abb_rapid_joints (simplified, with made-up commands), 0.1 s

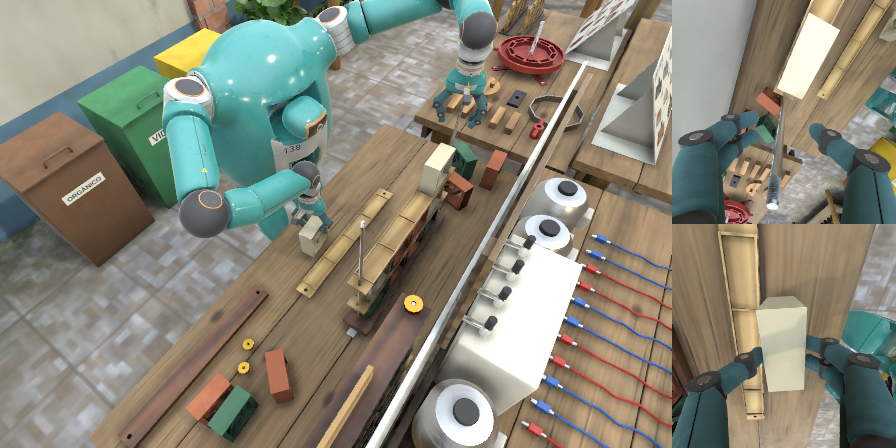R joints 86 47 -99 130 -108 64 84, 263 -87 121, -6 8 -100, -95 -32 3, 38, tips 0 -28 145, 12 27 146, -12 27 146. L joints 105 74 -77 100 -73 100 -96, 440 273 411, -2 9 -100, -83 -56 -3, 55, tips 0 37 145, 12 -36 146, -12 -36 146. Torso joints 485. Base. Camera 839 -498 1049, -46 40 -80, 68 73 -3
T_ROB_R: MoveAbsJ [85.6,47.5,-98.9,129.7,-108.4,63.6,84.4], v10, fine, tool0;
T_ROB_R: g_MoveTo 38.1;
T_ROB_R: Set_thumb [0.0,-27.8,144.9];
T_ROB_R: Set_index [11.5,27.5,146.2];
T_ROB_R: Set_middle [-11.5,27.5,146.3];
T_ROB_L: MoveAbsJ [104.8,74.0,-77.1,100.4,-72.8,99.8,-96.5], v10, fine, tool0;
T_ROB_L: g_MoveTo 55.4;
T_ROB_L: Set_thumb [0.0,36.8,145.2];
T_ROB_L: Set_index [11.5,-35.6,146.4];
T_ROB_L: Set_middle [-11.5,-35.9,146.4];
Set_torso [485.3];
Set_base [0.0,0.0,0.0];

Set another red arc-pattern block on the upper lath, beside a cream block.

T_ROB_R: MoveAbsJ [92.1,48.6,-97.9,126.8,-97.1,63.8,59.7], v300, fine, tool0;
T_ROB_R: g_MoveTo 23.5;
T_ROB_R: Set_thumb [0.0,-6.2,137.3];
T_ROB_R: Set_index [11.5,10.3,141.4];
T_ROB_R: Set_middle [-11.5,10.3,141.4];
T_ROB_L: MoveAbsJ [103.0,80.1,-78.9,99.8,-72.5,99.7,-85.3], v300, fine, tool0;
T_ROB_L: g_MoveTo 56.2;
T_ROB_L: Set_thumb [0.0,37.5,145.2];
T_ROB_L: Set_index [11.5,-36.3,146.4];
T_ROB_L: Set_middle [-11.5,-36.2,146.5];
Set_base [0.1,-0.2,0.0];
